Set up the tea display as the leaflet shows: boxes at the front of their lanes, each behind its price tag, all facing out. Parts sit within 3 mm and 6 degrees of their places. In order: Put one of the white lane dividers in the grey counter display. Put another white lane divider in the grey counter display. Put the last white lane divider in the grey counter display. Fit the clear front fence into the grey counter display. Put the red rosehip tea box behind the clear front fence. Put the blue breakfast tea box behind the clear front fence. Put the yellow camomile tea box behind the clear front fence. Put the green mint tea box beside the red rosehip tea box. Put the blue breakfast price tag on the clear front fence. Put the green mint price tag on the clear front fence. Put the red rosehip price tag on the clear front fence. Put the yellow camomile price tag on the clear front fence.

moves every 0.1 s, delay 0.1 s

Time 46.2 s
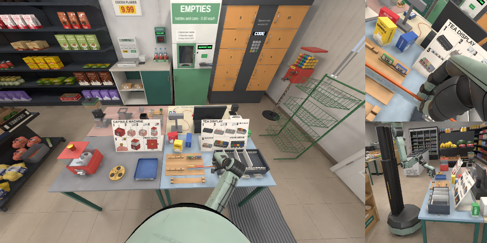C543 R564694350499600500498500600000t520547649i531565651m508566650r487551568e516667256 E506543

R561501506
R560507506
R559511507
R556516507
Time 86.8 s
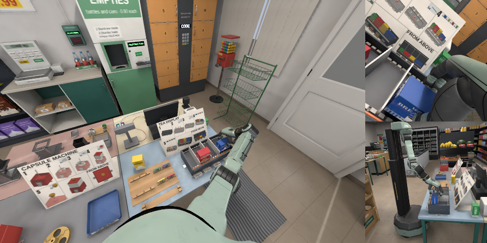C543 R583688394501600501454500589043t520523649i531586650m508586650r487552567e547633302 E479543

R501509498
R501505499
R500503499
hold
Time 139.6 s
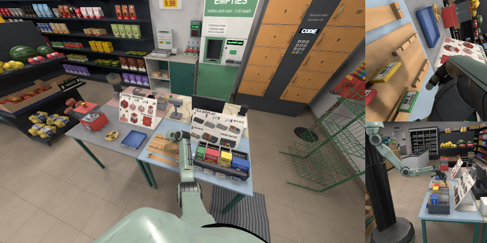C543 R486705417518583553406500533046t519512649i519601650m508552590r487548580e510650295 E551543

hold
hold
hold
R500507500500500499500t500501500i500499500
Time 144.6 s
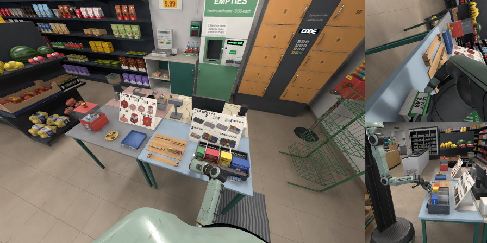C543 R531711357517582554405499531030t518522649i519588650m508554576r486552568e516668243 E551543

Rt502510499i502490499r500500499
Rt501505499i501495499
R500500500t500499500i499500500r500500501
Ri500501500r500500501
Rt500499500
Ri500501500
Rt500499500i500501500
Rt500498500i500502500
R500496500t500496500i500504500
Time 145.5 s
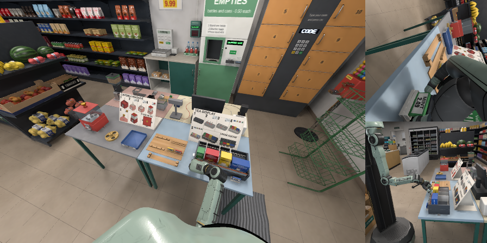C543 R531711357517583554405499531034t518519649i519590650m508554576r486552568e516668243 E551543

R500490500t500497500i500504500m500499503r500499502
R497479501499500501500t501499500m500499507r500498506
R491469502497499502500t501501500m500498509r501497508
R480465506494499505500t501501500m500499508r501498508
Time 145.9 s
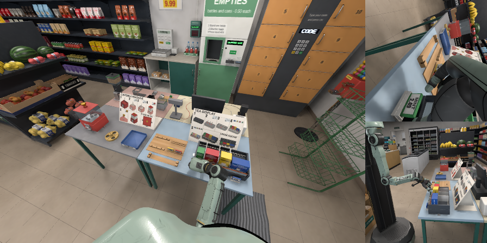C543 R529705357516583553405498531038t518516649i519594650m508553581r486550572e516668244 E551543

R470467513492500509500t501501500m500500506
R461477524490499511500m500501504r500500503
R458489535488499512500
R461499544489499511500r500500501
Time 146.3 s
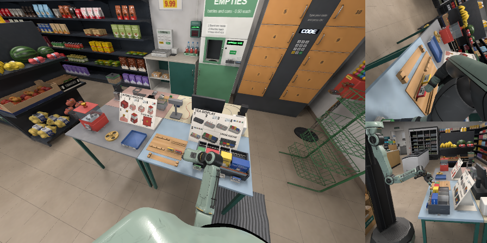C543 R515693365504591542405490530037t519517649i519594650m508552588r487549579e519667255 E551543

R466505548491499510500
R472512544493499508500
R478519538495499507500m500500501
R484521530496500505500
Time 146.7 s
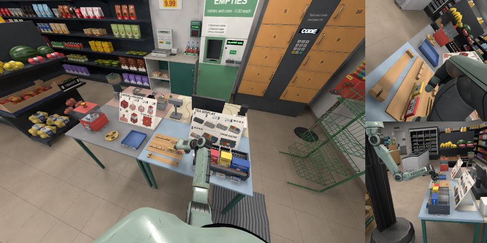C543 R501697383492595529407483531037t519517649i519594650m508553589r487548579e521660276 E551543

R490518522498500503500
R495512512500500502500
R498505504
R500501500
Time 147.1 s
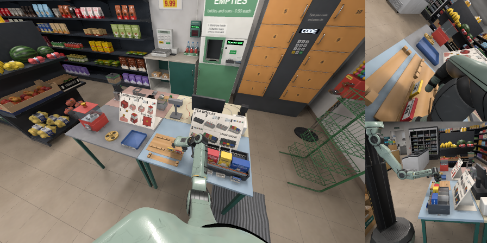C543 R496704391487596525407480531037t519517649i519594650m508553590r487548579e521655287 E551543

hold
hold
R500506500
R500514500
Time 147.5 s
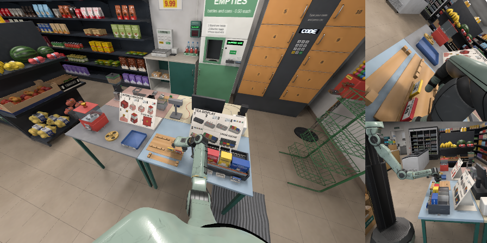C543 R496704391487596526407479531037t519517649i519594650m508553590r487548579e521655287 E551543

R500518500
R500516500
R500512500
R500509500
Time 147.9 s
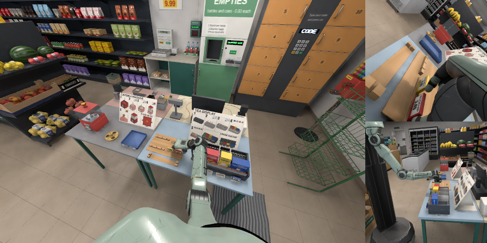C543 R496711391487596526407479531037t519517649i519594650m508553590r487548579e521655287 E551543

R500505500
hold
hold
R500501500t500502500i500498500
Rt500505500i500495500
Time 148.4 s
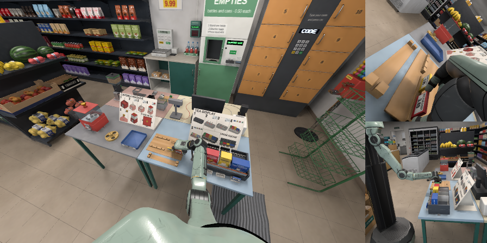C543 R496713391487596526407479531037t519517649i519594650m508553590r487548579e521655287 E551543

Ri500495500
R501500500t500504500i500495500
Rt500501500i500498500
Rt501504499i501495499m500500498r500500499
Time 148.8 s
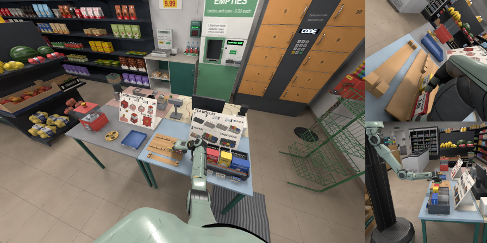C543 R496713391487596526407479531032t519521649i519591650m508553590r487548579e521655287 E551543

Rt501508499i501491499m500499496r500500496
R500497500t501510499i502490499
R500493499t500511499i501490499m500500496r500500496
R503485494i501490499m500500496r500500497
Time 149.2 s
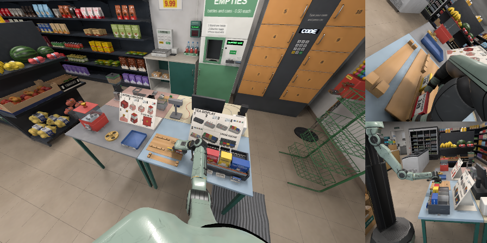C543 R497713391487596526407479531030t520521648i520589650m508552586r487549576e521655287 E551543

R508478488m500500496r500500497
R516471479i501489498m500500496r500500497
R523466470m500500496r500501497
R528467463
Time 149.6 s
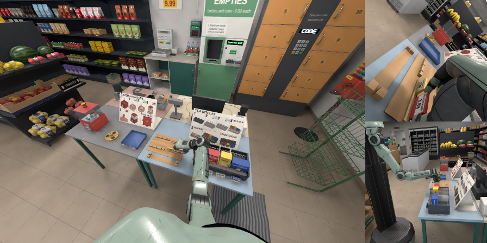C543 R500703386488596526407480531030t519522649i519589650m508552582r487549572e522658282 E551543

R532470461m500500496r500501497
R536476460
R540483461
R544493464m500502499r499502499
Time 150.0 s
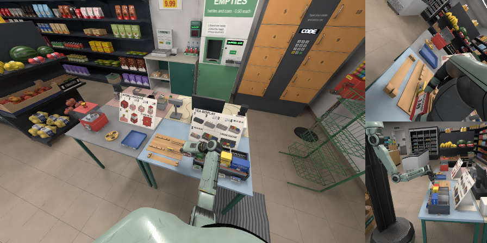C543 R514690369488595527407479531030t519521649i519588650m508552577r487550569e524662270 E551543

R548503468
R549516474
R548525480
R543532486
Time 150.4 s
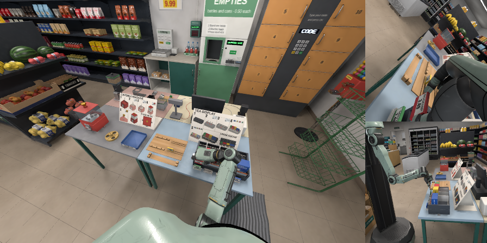C543 R534691355487595527407479531031t519521649i519588650m508554576r486552568e529664264 E551543

R537533491
R524527495
R513517498
R505508499
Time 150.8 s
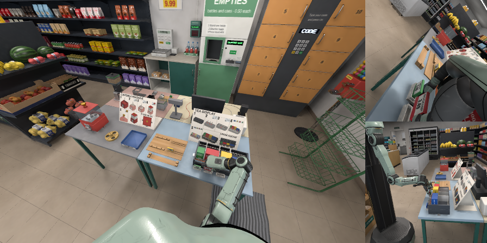C543 R549704351486596526407478531031t519521649i519588650m508554576r486552568e534663264 E551543

hold
R500500500
hold
hold
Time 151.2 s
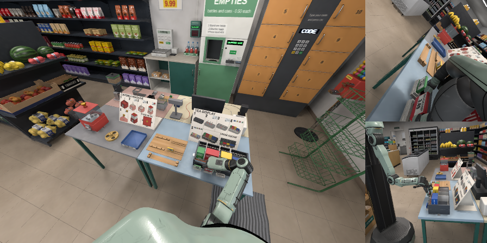C543 R550706350487596526407479531031t519521649i519588650m508554576r486552568e534663264 E551543

R501502501499500499500
R501505501
R501506501
R501507501
R501508500
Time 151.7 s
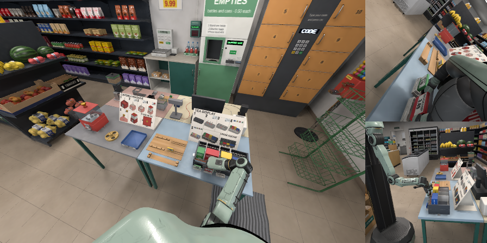C543 R551708351488596525407480531031t519521649i519588650m508554576r486552568e535662264 E551543

R500508500
R500507500
R500505500500500499500
Rt501511499i501490499r500500499
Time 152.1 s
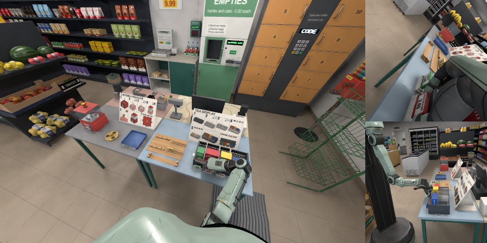C543 R551711351488596525407480532031t519521649i519588650m508554576r486552568e535662265 E551543

hold
hold
hold
R501501499t501508499i501492499
R502500499t500502500i500497500
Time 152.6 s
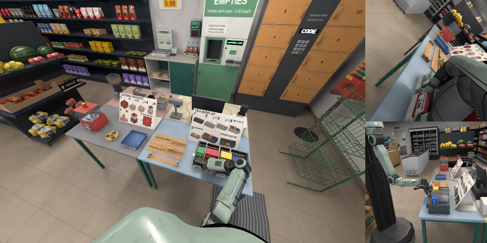C543 R551711351489596525407481531031t519522649i519589650m508554576r486552567e534662265 E551543

Rt500499500i500499500
Ri501500500
Rt500498500i500500499
Rt500498500
Rt500497500i500501500
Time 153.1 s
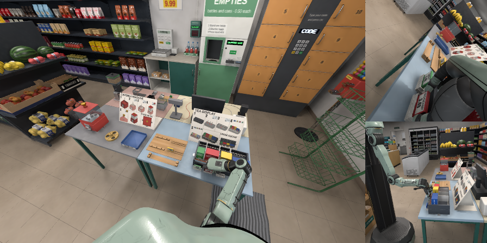C543 R551711351489596525407481531033t519521649i519592650m508554576r486552567e535662265 E551543

R501496500t500495500i500504500m500499502r500499502
R500491500t500492500i500508500m500499506r500498506
R497485500t500493500i500508500m500498509r500499507
R492480501i501505500m500499509r501499507
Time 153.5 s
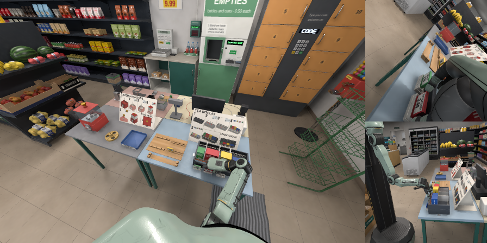C543 R552709351489596525407481532040t519516649i519596650m508553578r486551569e535662265 E551543

R480476504501500499500m500500507r501499506
R468475507502500497500r500498505
R456477511502500496500m500500503
R448481515503500495500r500500502
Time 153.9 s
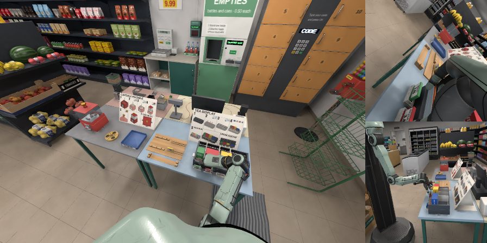C543 R543700352492596526407483531046t519512649i520601650m508552588r487549578e531663263 E551543

R445485519503500495500
R446490522503500496500i500499500
R448496527503501496500
R450501531503501496500
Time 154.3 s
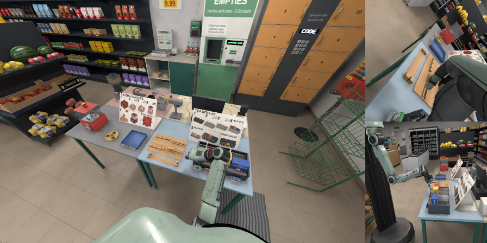C543 R521693361500596530406490531046t519511649i520601650m508552590r487549580e523665262 E551543

R452505534504500497500
R454509536504500497500
R456514538503500496500
R458516539503500496500
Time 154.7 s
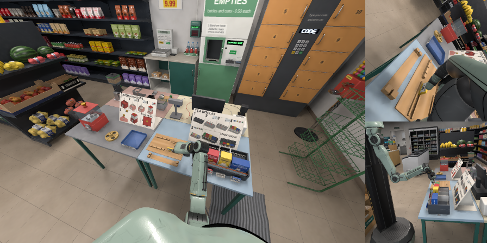C543 R500695376506594533405495532046t519511649i520600650m508552590r487549580e517663269 E551543

R461518538503500497500
R466519535503500497500
R475516527503500498500
R484510517
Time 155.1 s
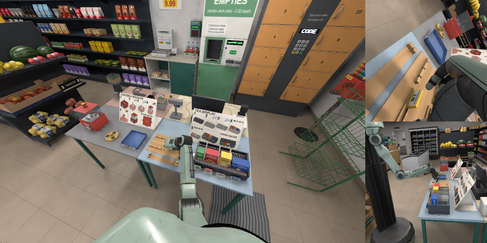C543 R483702392512593535405500532046t519512649i520600650m508552590r487549580e511658281 E551543

R493505508502500500500
hold
hold
hold
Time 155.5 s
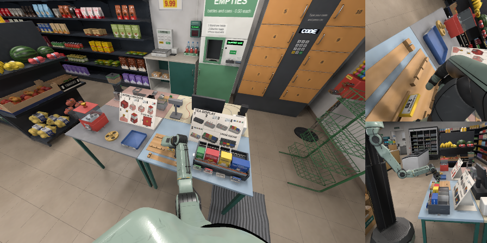C543 R479705397513592537405500532046t519512649i520600650m508552590r487549580e509657285 E551543

hold
hold
R500507501t501503500i500496500
R499513501t501505500i500495500
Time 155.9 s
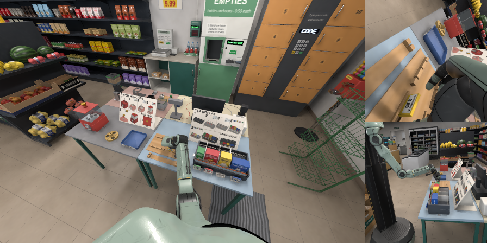C543 R479706397513592537405500532046t519512649i520600650m508552590r487549580e509657285 E551543

R499514501t500505500i499495500
R500512500t500504500i500495500
R500509500t500504500i500495500
R500506500t500504500i500495500
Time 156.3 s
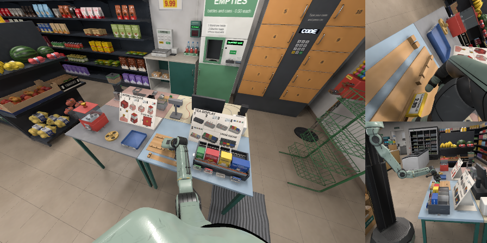C543 R479712397513592537405500532037t520517649i519594650m508552590r487549580e509657285 E551543

R500503500t500504500i500495500
Rt500504500i500495500
Rt500504500i500495500
Rt500502500i500498500
Rt501506499i501494499m500500498r500500498
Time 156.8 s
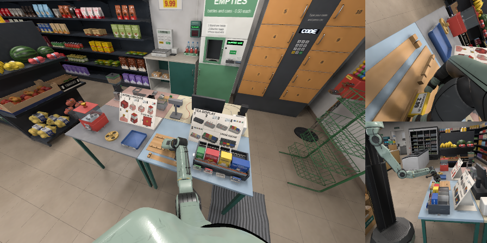C543 R478713397513592537405500532031t519521649i519589650m508552590r487549580e509657285 E551543

R500497500t501510498i501491498m500499496r500500496
R501494499i501490498
R504488494t500511498i501489498m500500496r500500496
R509483487m500500496r500500497
R518481476m500500496r500500497
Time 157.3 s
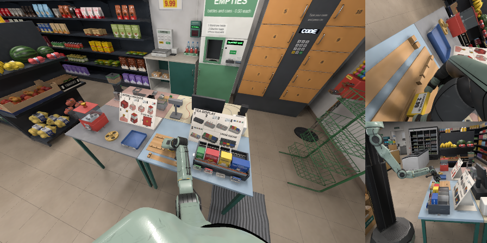C543 R479710396513592537405500532029t520522648i519588650m508551586r487549576e509657284 E551543

R525481465m500500496r500501497
R531483458
R534487455t501511499m500500496r500501497
R536492454
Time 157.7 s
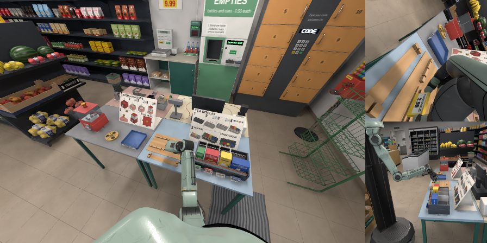C543 R489702382512592538405500532029t519522648i519588650m508552581r487550572e513663271 E551543

R538496455m500501497r500501497
R540498457
R542500458
R544501461m500502499r500501499
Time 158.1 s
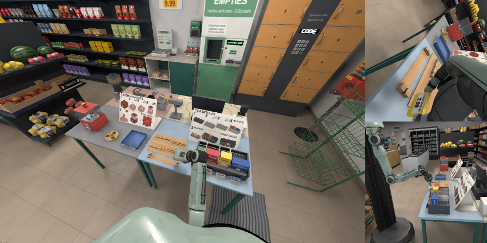C543 R505699363512592538405499532029t519522649i519588650m508553577r487551569e516667254 E551543

R547501465
R550501471
R553501476
R556501482
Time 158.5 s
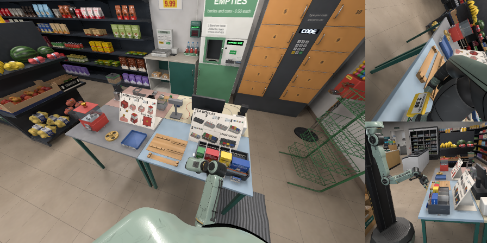C543 R526699347512592538405499532030t519522649i519588650m508554576r487552568e516668244 E551543

R558501488
R559503495
R558506501
R554510504
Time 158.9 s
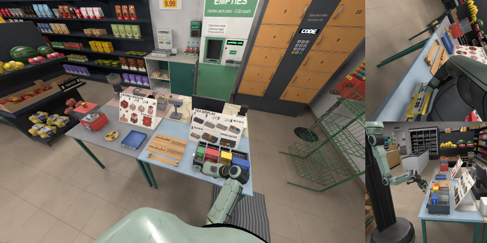C543 R550699341512592538405499532030t519522649i519588650m508554576r487552568e522667249 E551543

R546513505
R531511504
R517508503
R507504501
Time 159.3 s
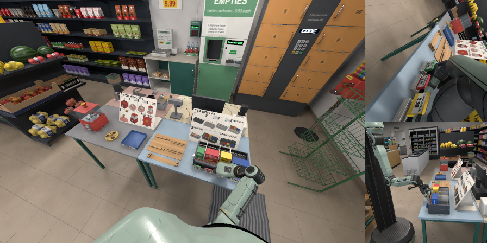C543 R569704343511592538405499532030t519522649i519588650m508554576r487552568e532665257 E551543

hold
hold
R500503501499500499500
R501505502498500500500
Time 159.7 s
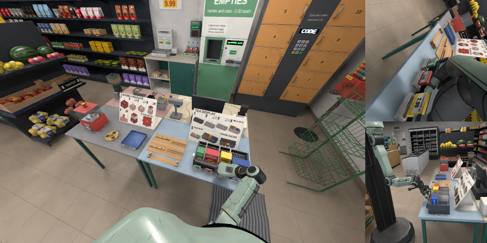C543 R571705343512592537405500532030t519522649i519588650m508554576r487552568e534664257 E551543

R501507503
R501507502499500500500
R500508500
R500507500
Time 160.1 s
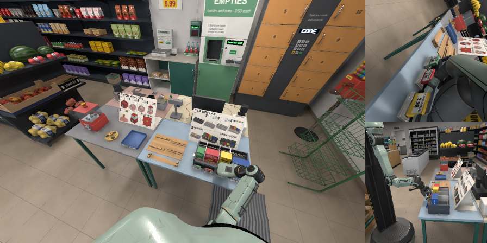C543 R571708344512593535405500532030t519522649i519588650m508554576r487552568e534664258 E551543

R500506500
R500505500
hold
hold
